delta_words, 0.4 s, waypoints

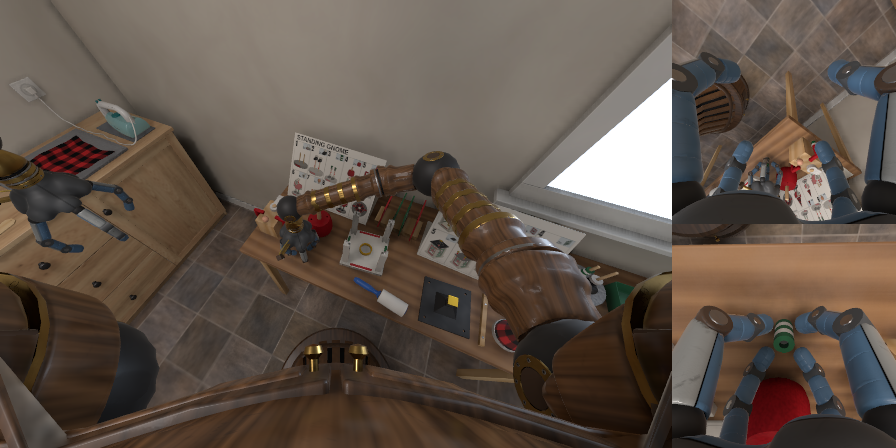R -139 834 413, 0 100 0, -34 0 94, 42, tips 0 -30 179, 30 0 179, 0 31 179, -30 0 179. L -644 526 334, 0 100 0, -89 0 45, 130, tips 0 75 179, 74 0 179, 0 -74 179, -75 0 179. Base. Head 0 57. Camera 868, 0 84 54, 100 0 0

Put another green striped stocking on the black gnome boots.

R right 0 tipaway 0 close 15t500508500i491500500m500492500r509500500 L down 1 open 1t500500499i500500500m500500500r500500500 B500500500
